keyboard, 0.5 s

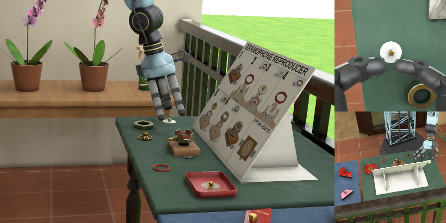R 22 408 1549, 28 96 0, 11 -3 -99, 9, tips 0 -17 158, 30 124 157, 0 15 160, -30 125 157. Camera 453, 1 26 96, 100 -5 0

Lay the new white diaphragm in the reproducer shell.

> d8 f28 s3
